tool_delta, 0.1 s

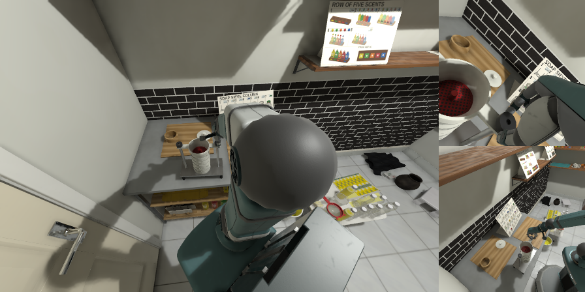R -9 533 495, 0 100 0, -14 0 99, 15, tips 12 26 125, 18 66 125, 6 45 69. Base. Head -39 49. Camera 1598, 0 75 66, 100 0 0

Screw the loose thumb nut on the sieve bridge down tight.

R500500500500500500485t505499499i497501500m500500499 B500500500
